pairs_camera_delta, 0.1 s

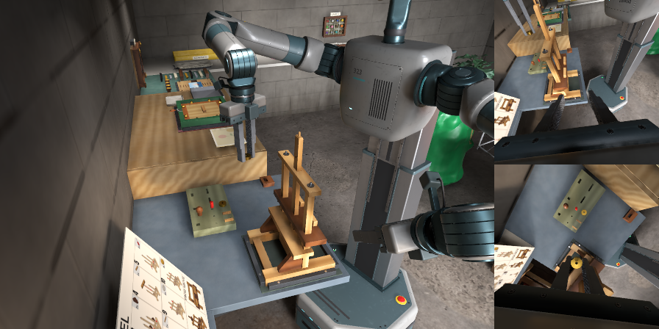R -3 -27 950, 5 88 47, 74 -35 57, 26. L 272 148 708, -17 21 96, 97 -16 21, 60. Base. Camera 759, -3 -86 -50

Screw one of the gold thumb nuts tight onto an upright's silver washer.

R: position x=+44 y=-36 z=-26 rotation rx=+0.6 ry=-7.7 rz=-3.7 grip=-26 | L: position x=+0 y=+0 z=+0 | base forward=+0 left=+0 turn_left=+0.0
